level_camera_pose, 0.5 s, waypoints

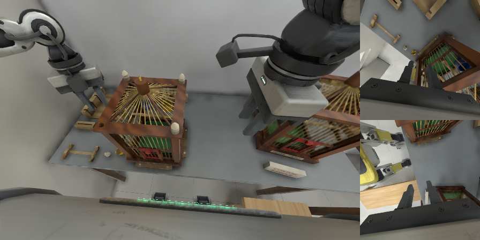R 148 217 147, 1 100 0, 9 0 100, 34. L -277 302 277, 6 99 -14, 90 0 43, 34. Base. Head 4 55. Camera 550, 0 82 58, 100 0 0
R537554287501600500509500600034 L431576319506599486590500543034 B500500500 E500500

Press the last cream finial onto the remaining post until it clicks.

R537554287501600500509500600033 L418622301497595470600500491034
